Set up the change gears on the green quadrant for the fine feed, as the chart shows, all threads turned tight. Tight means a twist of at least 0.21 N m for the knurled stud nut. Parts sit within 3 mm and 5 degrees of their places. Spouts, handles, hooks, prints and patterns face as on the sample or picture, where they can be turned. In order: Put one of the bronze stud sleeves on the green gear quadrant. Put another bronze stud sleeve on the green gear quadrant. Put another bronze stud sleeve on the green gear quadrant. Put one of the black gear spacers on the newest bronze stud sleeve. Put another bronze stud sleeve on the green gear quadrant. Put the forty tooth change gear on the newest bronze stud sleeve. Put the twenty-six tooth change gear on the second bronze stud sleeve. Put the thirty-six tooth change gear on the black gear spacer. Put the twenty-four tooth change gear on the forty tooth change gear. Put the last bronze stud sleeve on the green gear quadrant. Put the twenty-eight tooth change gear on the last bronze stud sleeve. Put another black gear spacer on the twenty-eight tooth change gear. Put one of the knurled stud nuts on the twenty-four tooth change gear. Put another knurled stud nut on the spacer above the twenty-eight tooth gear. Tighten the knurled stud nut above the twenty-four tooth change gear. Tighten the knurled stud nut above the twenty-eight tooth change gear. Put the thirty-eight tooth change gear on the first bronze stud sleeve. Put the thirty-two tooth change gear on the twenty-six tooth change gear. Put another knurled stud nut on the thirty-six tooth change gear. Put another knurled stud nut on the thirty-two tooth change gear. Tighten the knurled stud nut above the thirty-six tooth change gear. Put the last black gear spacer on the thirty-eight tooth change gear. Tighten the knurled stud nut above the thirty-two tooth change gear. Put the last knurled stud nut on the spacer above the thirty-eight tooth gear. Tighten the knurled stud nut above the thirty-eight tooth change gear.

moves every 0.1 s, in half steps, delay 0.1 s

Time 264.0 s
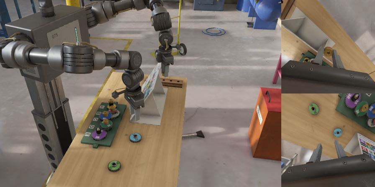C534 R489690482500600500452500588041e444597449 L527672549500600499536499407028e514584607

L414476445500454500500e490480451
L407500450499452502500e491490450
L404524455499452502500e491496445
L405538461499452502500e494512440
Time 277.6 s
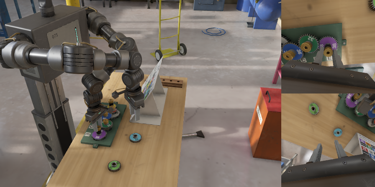C534 R489690482500600500452500588041e444597449 L438727502500600500441500419028e481629535

L499500502500610500500e497496496
L499502502500612500500e500500500
L499502502498612499500e501508503
L499502502498610499500e503506504
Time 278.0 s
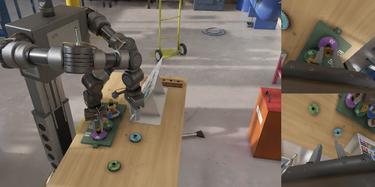C534 R489690482500600500452500588041e444597449 L438727502500600500400500498028e481629535

L499502502500612500500e498502499
L501502503501612498500e498500499
L501502503501612498500e498502499
L501502503501610498500e500502500
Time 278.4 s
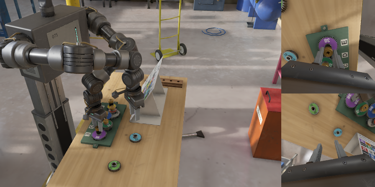C534 R489690482500600500452500588041e444597449 L438727502500600500424500565028e481629535

L502502501500610500500
L502502501500610500500e500498500
L502502501500612500500
L502502501500612500500e497494496
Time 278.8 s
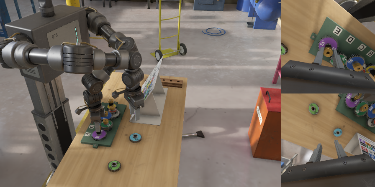C534 R489690482500600500452500588041e444597449 L438727502500600500497500600028e481629534

L502502501500606500500e500502500
L500502500500564500500
L500500500498524499500
hold
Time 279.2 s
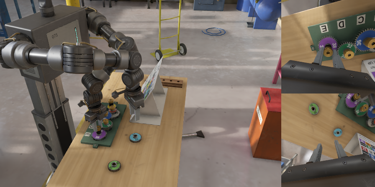C534 R489690482500600500452500588041e444597449 L438727502500600500561500579028e480628534

hold
L500500500500498500511
hold
hold
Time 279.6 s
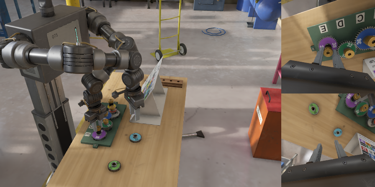C534 R489690482500600500452500588041e444597449 L438727502500600500563500578030e480628534

hold
L500500500500492500500
L499500502500454500500
L499500502500412500500
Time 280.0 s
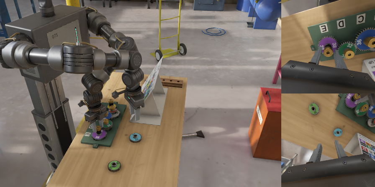C534 R489690482500600500452500588041e444597449 L438727502500600500551500586039e481629534

L500500500500392500500
L500500500500390500500
L500500500500388500500e501520507
L500500500500388500500e501506503
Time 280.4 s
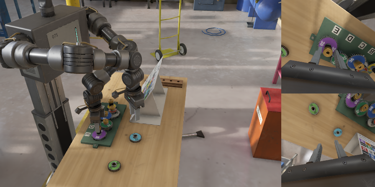C534 R489690482500600500452500588041e444597449 L438727502500600500472500596039e481635537

L500500500500388500500
L500500500500390500500e500500500
L500500500500388500500e499496497
L500500500500388500500e499494497
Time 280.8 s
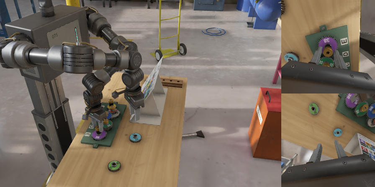C534 R489690482500600500452500588041e444597449 L438727502500600500415500553039e482635537

L499500502500388500500e500500500
L500500500500388500500e499494497
L500500500500386500500
L500500500500388500500e500500500
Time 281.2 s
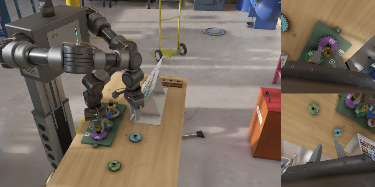C534 R489691482500600500452500588041e444597449 L438727502500600500404500472039e482634537

L500500500500388500500
L500500500500390500500e499494497
L499500502500388500500
L500498500500388500500e499494497
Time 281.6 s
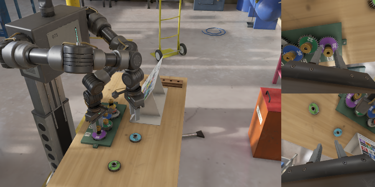C534 R489690482500600500452500588041e444597449 L438727502500600500456500410039e482635537

L500500500500388500500e500500500
L500500500500388500500e497494496
L499500502500388500500
L500500500500388500500e500500500
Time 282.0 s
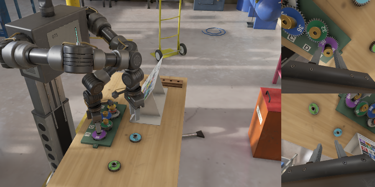C534 R489690482500600500452500588041e444597449 L438727502500600499537499407039e481635537

L500500500500386500500e500500500
L500498500500388500500e499494497
L499500502500388500500e502498501
L500500500500388500500
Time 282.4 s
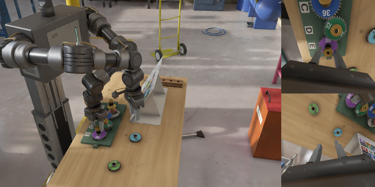C534 R489690482500600500452500588041e444597449 L438727502500600500594499465039e481635537

L500500500499388502500e502512505
L500500500499396502500e502500501
L500500500500434500500
L500500500500476500500
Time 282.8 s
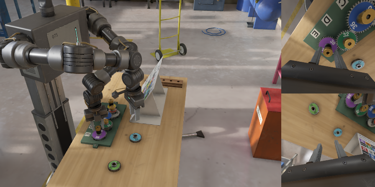C534 R489691482500600500452500588041e444597449 L438727502500600500591500541039e482636537

hold
hold
L499500502500500500461
hold
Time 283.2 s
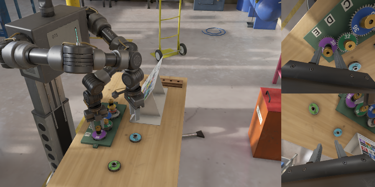C534 R489690482500600500452500588041e444597449 L438727502500600500589500545039e482636537

hold
hold
hold
hold
L500498500500548500500
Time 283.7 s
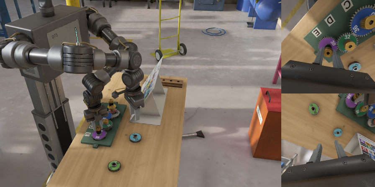C534 R489690482500600500452500588041e444597449 L438727502500600500589500545027e482636537

L500500500500594500500e499474490
L501500498500610500500
L500500500500612500500
L500500500500610500500
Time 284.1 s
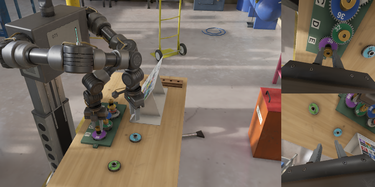C534 R489690482500600500452500588041e444597449 L438727502500600500598500481027e481632536

L500500500500610500500e497488494
L500500500500612500500e498500499
L498500499500614500500e498502499
L498500499498612499500e498502499
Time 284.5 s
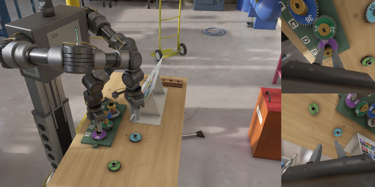C534 R489690482500600500452500588041e444597449 L438727502500600500553500415027e481629535

L498500499498612499500e500500500
L497500501500612500500e498502499
L497500501500612500500e500500500
L499500502500610500500e498502499
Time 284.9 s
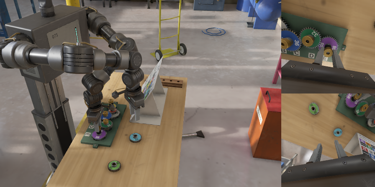C534 R489691482500600500452500588041e444597449 L438727502500600500472500404027e481629534

L499500502500614500500e500500500
L499500502500612500500e501508503
L499500502500614500500
L499500502500612500500e503504504
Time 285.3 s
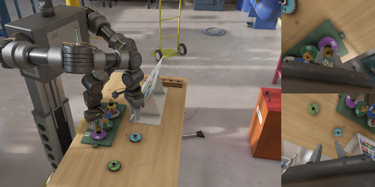C534 R489690482500600500452500588041e444597449 L438727502500600500410500457027e481630535

L499500502500612500500
L501500503500612500500e504504505
L501500503500610500500
L501500503500610500500e504504505
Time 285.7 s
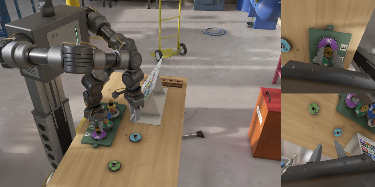C534 R489691482500600500452500588041e444597449 L438728502500600500407500538027e480630534

L501500503500612500500
L501500503500612500500e504504505
L501500503500612500500
L502500501500614500500e504504505
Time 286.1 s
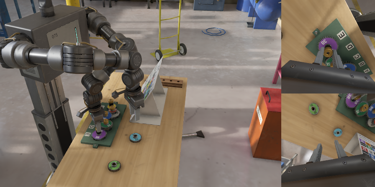C534 R489690482500600500452500588041e444597449 L438728502500600500476500597027e480629534

L502500501500612500500
L502500501500614500500
L499500502500608500500e494476490
L499500502500568500500
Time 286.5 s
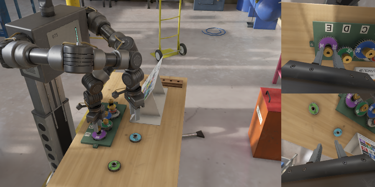C534 R489690482500600500452500588041e444597449 L438728502500600500546500589028e480628534

L499498502498524499500
hold
hold
L500498500500502500515
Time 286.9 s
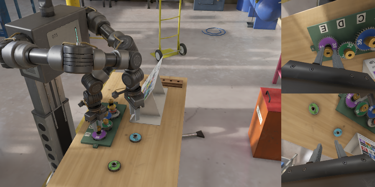C534 R489690482500600500452500588041e444597449 L438728502500600499562500579027e480626533

hold
hold
hold
hold
hold
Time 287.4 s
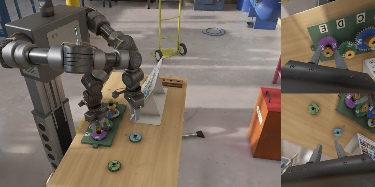C534 R489690482500600500452500588041e444597449 L438727502500600499562500578042e480626533

L501474503500486500500
L501448510500472500500
L503436533500476500500
L505436562500488500500
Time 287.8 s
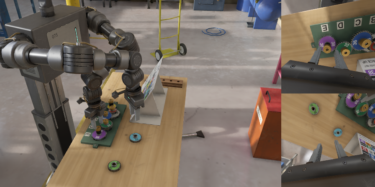C534 R489690482500600500452500588041e444597449 L438720504500600499552501585042e481622534

L510440583
L513444593
L510446592
L509448584502504501500
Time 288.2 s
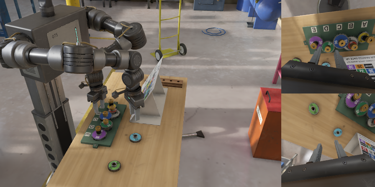C534 R489690482500600500452500588041e444597449 L440707522500600499550501587042e490613540

L505462566502518501500
L502480547503530499500
L500492525503522499500
hold
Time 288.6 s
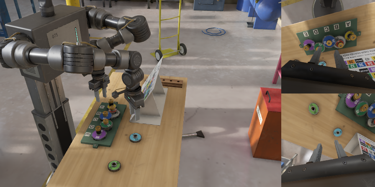C534 R489690482500600500452500588041e444597449 L441700535500600499562500578042e495606546

L500500500
hold
hold
hold
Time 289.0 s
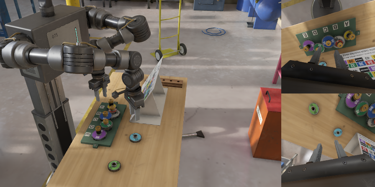C534 R489690482500600500452500588041e444597449 L441700535500600500562500578042e495606546

hold
hold
hold
hold
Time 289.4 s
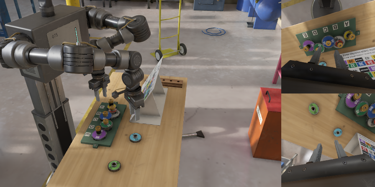C534 R489690482500600500452500588041e444597449 L441700535500600500562500578042e495606546

hold
hold
hold
hold
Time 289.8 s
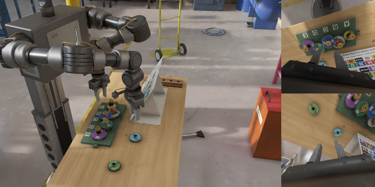C534 R489690482500600500452500588041e444597449 L441700535500600500562500578042e495606546

done
